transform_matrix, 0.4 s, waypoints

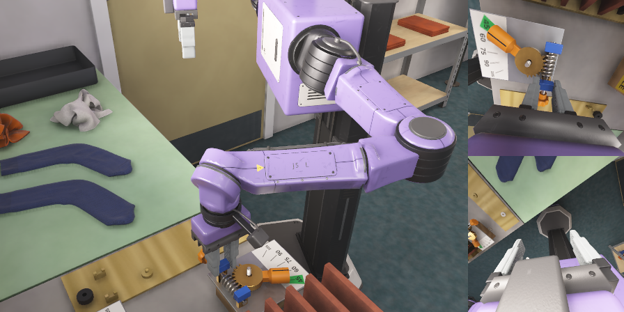R 352 70 364, 0 0 -100, 0 -100 0, 94. L 342 517 108, 0 0 -100, 92 40 0, 27. Base. Camera 419 1063 749, -15 -80 -58, -98 18 0
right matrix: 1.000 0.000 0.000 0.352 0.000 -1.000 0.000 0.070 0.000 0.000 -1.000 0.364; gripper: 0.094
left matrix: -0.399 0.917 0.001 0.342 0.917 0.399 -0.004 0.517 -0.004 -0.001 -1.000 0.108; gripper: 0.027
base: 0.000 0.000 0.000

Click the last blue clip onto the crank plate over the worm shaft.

left matrix: -0.399 0.917 -0.001 0.342 0.917 0.399 -0.003 0.517 -0.003 -0.002 -1.000 0.098; gripper: 0.000
